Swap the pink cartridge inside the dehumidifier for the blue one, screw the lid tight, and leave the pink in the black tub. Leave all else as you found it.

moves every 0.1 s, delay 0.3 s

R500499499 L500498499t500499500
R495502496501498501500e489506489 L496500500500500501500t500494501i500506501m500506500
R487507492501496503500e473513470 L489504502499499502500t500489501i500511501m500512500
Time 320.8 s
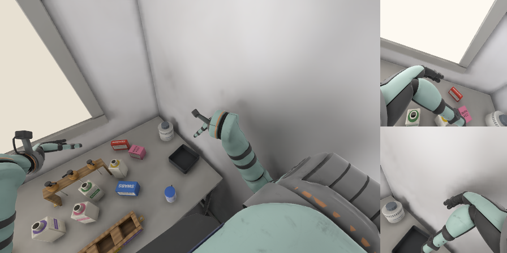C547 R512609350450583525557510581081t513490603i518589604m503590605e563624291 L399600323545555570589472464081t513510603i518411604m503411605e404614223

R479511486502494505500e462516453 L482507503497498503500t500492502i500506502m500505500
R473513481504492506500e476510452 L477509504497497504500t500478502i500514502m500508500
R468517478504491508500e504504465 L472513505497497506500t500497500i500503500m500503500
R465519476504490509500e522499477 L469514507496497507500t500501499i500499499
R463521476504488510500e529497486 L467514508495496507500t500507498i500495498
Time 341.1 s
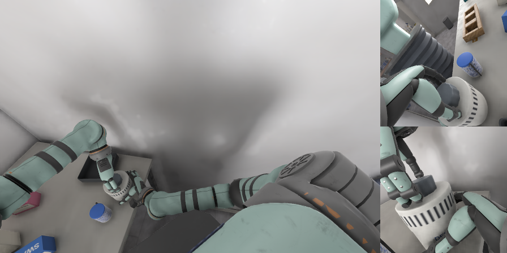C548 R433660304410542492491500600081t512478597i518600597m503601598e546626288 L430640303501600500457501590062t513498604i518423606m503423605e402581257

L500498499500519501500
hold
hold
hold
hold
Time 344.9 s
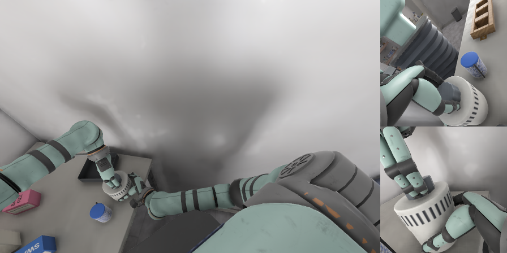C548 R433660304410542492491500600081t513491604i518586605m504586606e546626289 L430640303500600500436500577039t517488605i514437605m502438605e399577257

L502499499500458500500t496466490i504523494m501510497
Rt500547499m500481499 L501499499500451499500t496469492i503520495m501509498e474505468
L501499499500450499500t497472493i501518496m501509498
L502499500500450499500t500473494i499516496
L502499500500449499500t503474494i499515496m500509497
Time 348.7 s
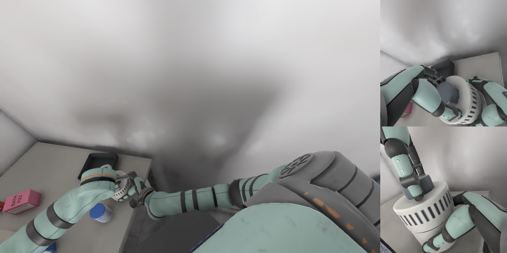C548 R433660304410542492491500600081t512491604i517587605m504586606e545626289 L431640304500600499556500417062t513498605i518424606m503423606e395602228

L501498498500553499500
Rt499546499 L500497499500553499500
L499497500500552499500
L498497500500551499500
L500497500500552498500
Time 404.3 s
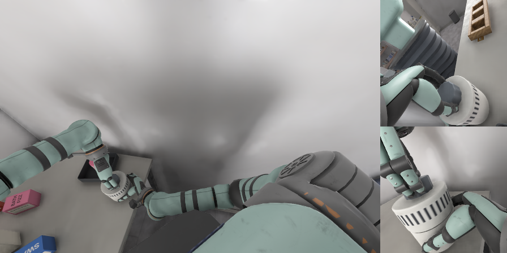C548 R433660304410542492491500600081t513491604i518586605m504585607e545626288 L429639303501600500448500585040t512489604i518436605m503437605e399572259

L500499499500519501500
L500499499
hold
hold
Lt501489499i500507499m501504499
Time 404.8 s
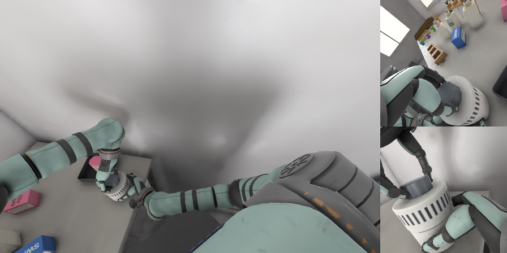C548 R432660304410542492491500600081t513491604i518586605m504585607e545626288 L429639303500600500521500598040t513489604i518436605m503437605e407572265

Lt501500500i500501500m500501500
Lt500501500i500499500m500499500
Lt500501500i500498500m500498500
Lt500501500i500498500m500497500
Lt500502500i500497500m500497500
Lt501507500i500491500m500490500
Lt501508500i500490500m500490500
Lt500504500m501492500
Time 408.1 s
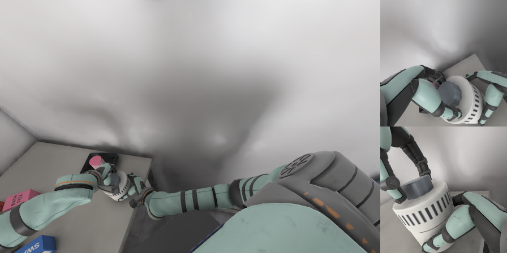C548 R433660304410542492491500600081t513492604i518586605m504585607e546626289 L429639304501600500534499406061t513498605i518424605m504424605e385590228

hold
hold
hold
Lt500497500i500503500m500503500
Lt500495500i500505500m500505500
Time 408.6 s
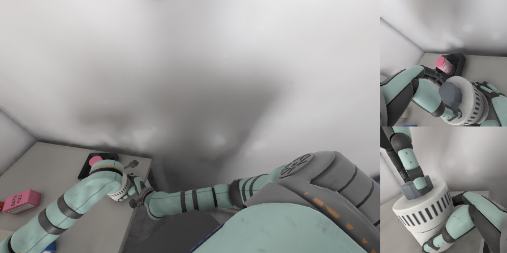C548 R433660304410542492491500600081t512492604i518586605m504585607e545626288 L429639304501600500585500447061t513498605i518424605m504424605e401604234

Li500505500
Lt500495500i500505500m500505500
Lt500496500i500505500m500505500
Lt500496500i500505500m500505500
Lt500496500i500505500m500505500
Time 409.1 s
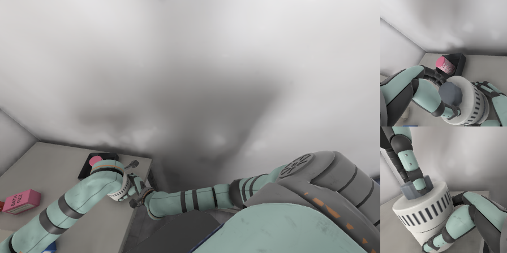C548 R433660304410542492491500600081t512492604i518586605m504585607e545626289 L429639304500600500584500447054t513494605i518428605m504428606e401604234

Lt500501500i500505500m500505500
Lt500501500i500505500m500506500
Lt499500500i500501500m500501500
Lt501482497i500509498m500504498
L501499499t503465491i499519495m500509496
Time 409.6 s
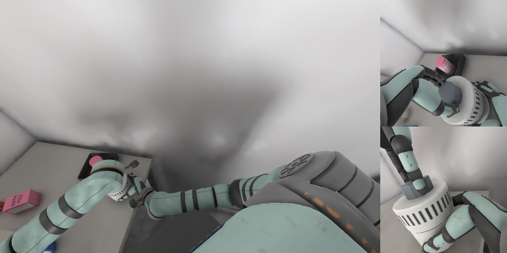C548 R433660304410542492491500600081t512492604i518586605m504585607e545626289 L429639304500600500584500446044t513491605i518435605m504436606e401604234

L501499499500503500500t504455484i499527491m500514495
L501499499500522500500t504458484i499527491m500514495
L500499499500542500500t504457483i499530490m501517495
L500499499500552500500
L501499498500554500500e464460481
L501500498500554499500
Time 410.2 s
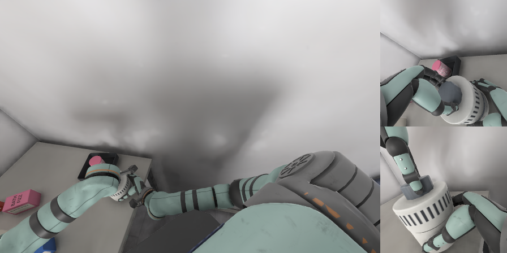C548 R433660304409542492491500600081t512492604i518586605m504585607e545626288 L429639304500600500570500429039t513487604i518436605m503437605e397601233

L502500498500554499500
L502500497500554499500
L502500497499552499500
L500500498500547499500e497461521
L498500499500543499500e502484516
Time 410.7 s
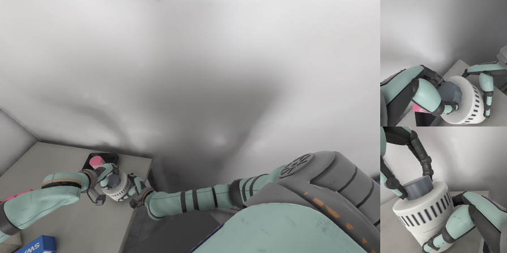C548 R433660304410542492491500600081t512491604i518586605m504585607e546626289 L430639304499600499476499403039t514487604i516436605m503437605e380580226

L499500499499545500500
L500500498499550500500t501458483i501531489
L500500498500553499500
Rt501545500 L500500498500554499500
L500500498499554500500
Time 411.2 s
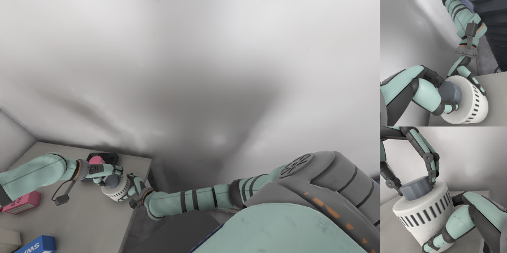C548 R432660304410542492491500600081t512492604i518586605m504585607e545626289 L429639303499600500409499458038t515487604i515435605m503437605e378568234

L500500499499554501500
L500500499500554501500t500458483
L500500499500554500500e531495533
L500500499500549501500
L500499499500539501500
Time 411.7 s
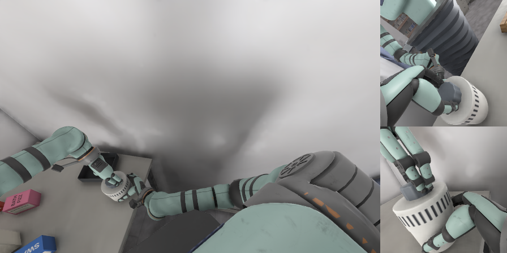C548 R433660304410542492491500600081t512491604i518586605m504585607e545626288 L429639303500600500417500555039t514487604i513436605m502437605e391573250

L500499499499531501500
L499500499500529501500
L499500499500529500500
L499500499500530500500t497457482i504531489
L500500499500524501500
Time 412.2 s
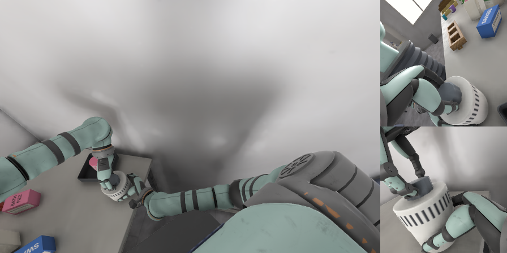C548 R433660304409542493492500600081t513492604i518586605m504585607e545626288 L429639303500600500479500598038t515488605i513436605m502438605e403571263

L499500499500513501500t492457482m502515495
hold
Rt497544499 Lt488457482m502513495
hold
Rt497525503i500488503m500488501 Lt493473493i502519495m502507498
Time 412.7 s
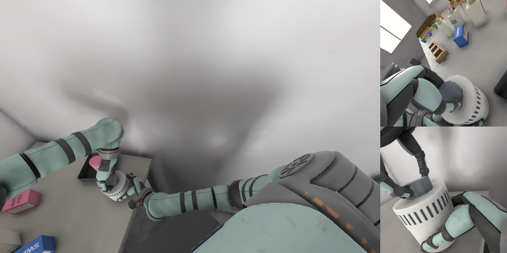C548 R432660304409542493493500600081t515492604i518586605m504585607e545626288 L429639303501600500516500599037t521488604i514437605m502440605e406571265

Rt500502500i500499500m500499500 Lt499498500i500502500m500501500
Rt500499500i500501500m500501500 Lt500501500i500499500m500499500
Rt500499500m500502500 Lt499501500i500498500m500498500
Rt500499500i500502500m500503499 Lt499501500i500498500m500498500
Rt500499500i500502500m500503499 Lt499502500i500498500m500498500
Rt499494496i500508495m500509495 L501499499t496507500i501492500m501492500
Rt498488493i500515491m500514492 Lt494510500i503487500m501484500
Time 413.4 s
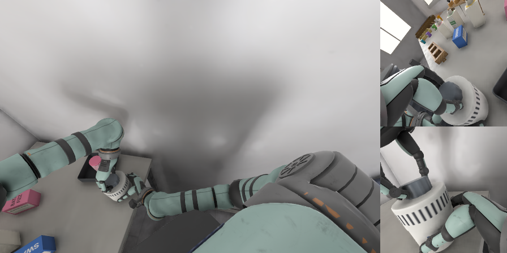C548 R433660304410542493492500600081t515488603i518588604m504587607e545626288 L428639303500600500517500598042t522490604i513434605m501437605e406571265

Rt500487490i500512492m500513492 Lt494508500m502486500
Rt499492494m500507495 Lt495504500i503495500m502492500
Rt500498498i500501499 Li502500500
Rt498501501 Lt498499500
Rt499501501
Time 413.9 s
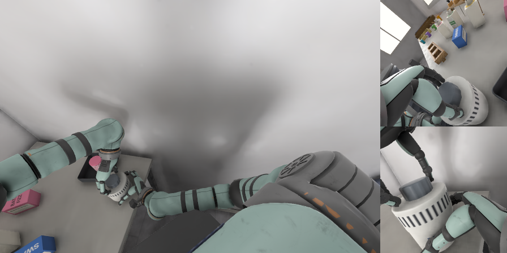C548 R433660304410542492491500600081t514476595i518601597m504601599e546626288 L429639303500600500518500598065t516499605i516422605m502423605e407571265

Rt499502501 Lt499499500
hold
hold
R505497500 L500498499500490500500
R514492500 L501498498500469500500
R522487500 L501499498500453500500
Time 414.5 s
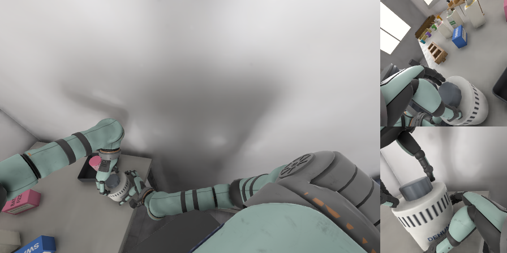C548 R433660304410542492491500600081t512477596i518601596m504602597e546626288 L429639303500600500518500598065t513499604i517422605m504422605e407571265

R527482501 L501499498500447500500
R527479501 L501498498500446500500
R522477499 L501498499500447499500e472502474
R516479498 L501499499500447499500
R510483499 L501499499500447500500
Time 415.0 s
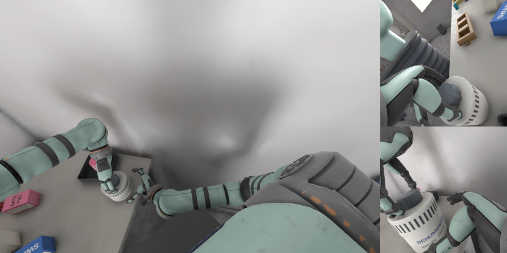C549 R443654305410542492491500600081t512477596i518601596m504602597e555625290 L429639302499600500448500586065t513499604i517422605m504422605e401572260

R506489499 L500498499501447500500
L500498499501446499500e474496462
L501498499501447499500
L501499499501447500500
L501499500501449500500
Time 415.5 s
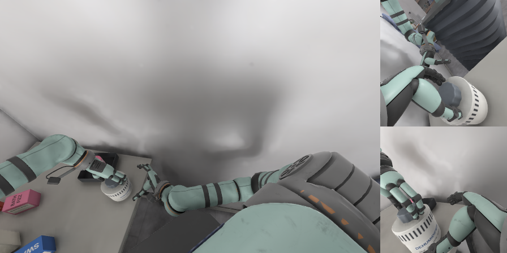C548 R450645304410542492491500600081t512477596i518601596m504602597e564622293 L429639303499600500400499501065t513499604i517422605m504422605e386573243

L503498500501455499500m500501500e492489488
L505498499500459498500e497518482
L503499499500455499500e504543477
L499498501501449501500
L498497501501446501500
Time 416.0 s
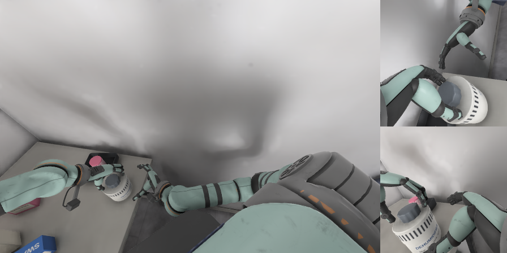C548 R450646305410542492491500600081t512477596i518601596m504602597e564622293 L430639303500600499439499421064t513499604i518422605m504422605e377566231

L500498501501446500500
L500498502501446501500
L500499501500448501500
L500499499502462499500
L500499497506480497500
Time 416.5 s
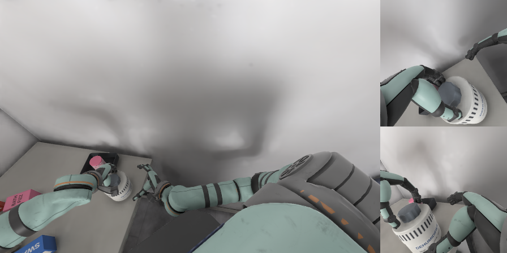C548 R450646305410542492491500600081t512477596i518601596m504602597e564622293 L429639304502600500531499405064t513499604i518422605m504423605e383587227

L500499496509488495500
L499499496511489494500e500507488
L499500496511489493500
L500501497511489493500
L500500498512489493500
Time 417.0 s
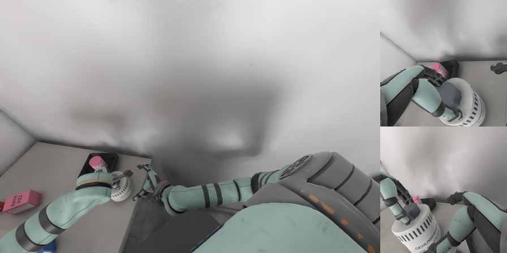C548 R449646305410542492491500600081t512477596i518601596m504602597e564622293 L429639304507599512575502434064t513499604i518422605m504423605e393601228

L500500497512489493500
L500500497512489493500
L500500497511489492500
L501500497510490493500e513516483
L501500497509491495500e517519483
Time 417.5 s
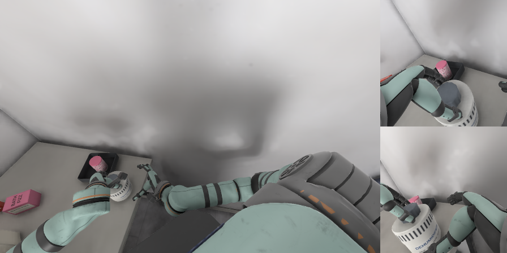C548 R449646305410542492491500600081t512477596i518601596m504602597e564622293 L429640303515592535588504452064t513499604i518422605m504423605e395606220

L501499498507493496500e515515486
L500499499505495497500e512511490
L500499499503497499500
hold
hold
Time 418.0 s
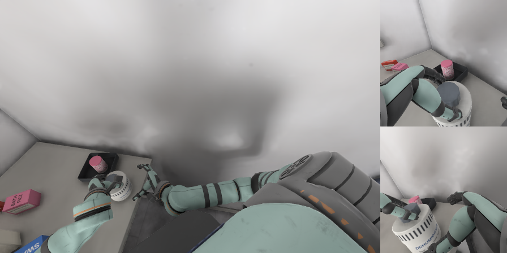C548 R449646305410542492491500600081t512477596i518601596m504602597e564622293 L429639303518583553595500468064t513499604i518422605m504423605e401614212

Lt500498500i500502500m500502500
Lt500495500i500505500m500505500
Lt500495500i500505500
Lt500495500i500505500m500505500
Lt500495500i500505500m500505500
Lt500495500i500505500m500505500
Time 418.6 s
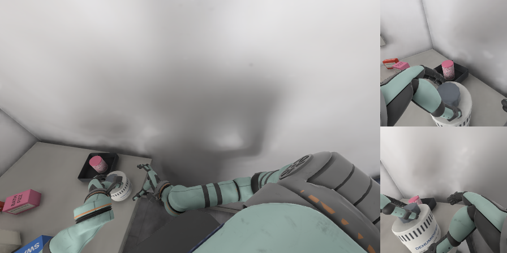C548 R449646305410542492491500600081t512477596i518601596m504602597e564622293 L429640303517582554595500469059t513496604i517426605m504425605e403615210

Lt500495500i500505500m500505500
Lt500496500i500505500m500505500
Lt500496500i500505500m500505500
Lt500501500i501500500m499502500
Lt500490499i500506499m500503499
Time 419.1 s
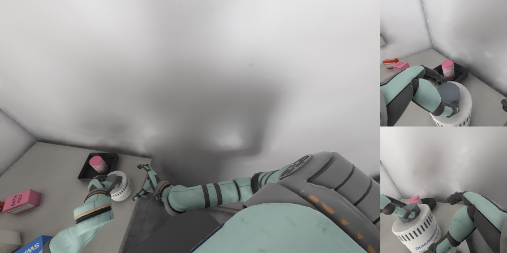C548 R449646305410542492491500600081t512477596i518601596m504602597e564622293 L429640303517582554595500469045t513490604i517433605m504432605e403615210

Lt501478496i500513498m500507498
Lt502467491i499521495m500511497
hold
Lt503468490i499523494m500513497
Lt502473493i499519496m500511498
Lt502477495i500516497m500509498
hold
L501492499e505504498
L501483499e512508497
L501472500501499500500
L500463499501498500500t502475494i499517497
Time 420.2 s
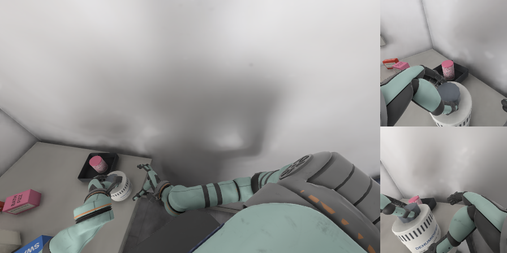C548 R449646305410542492491500600081t512477596i518601596m504602597e564622293 L429640303517582554595500469040t513487605i518435605m503435605e403615210

L497457501500497500500t503471492i499519495m501510497
L492453504500497500500t503468491i499521495m501512497e512503522
L480460509500497500500t503467490i499522494e501496522
L467472515500496501500e489490518
L458483518500496501500e480484512
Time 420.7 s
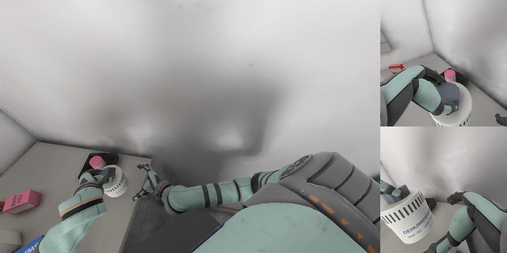C548 R449646305410542492491500600081t512477596i518601596m504602597e564622293 L428624303516582555596500472040t513487605i518435605m503435605e411619213

L455492519501497500500e475482506
L455497519501497500500e474481503
L454499520501497501500e476480503
L454500520501497501500e479480504
L455500520500497500500e482481506
